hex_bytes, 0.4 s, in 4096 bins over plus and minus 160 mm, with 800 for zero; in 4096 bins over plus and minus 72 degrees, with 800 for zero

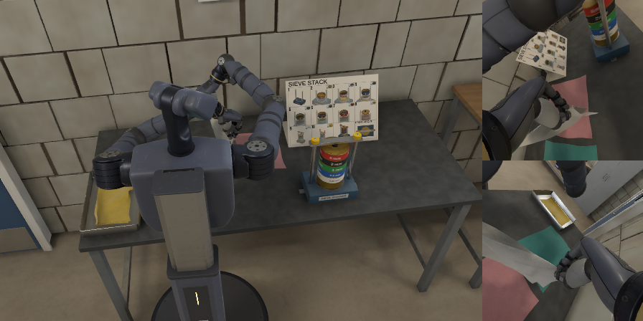R -177 1105 1473, -2 100 -1, -88 -2 -48, 0, tips 16 31 123, 18 45 124, 6 43 124, -10 43 56, -22 42 51. L -59 1105 1308, 2 100 1, -88 2 -48, 0, tips 15 -29 124, 19 -45 124, 6 -41 122, -10 -43 56, -22 -42 51. Base. Camera 1324, -2 69 72, 100 3 0

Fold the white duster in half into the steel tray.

7FF8048007FD8027F2FFF8008008008008008008008008008008008008008008007F6808800800800800FFF8008008008008008008008008008008008008008008007FE800958
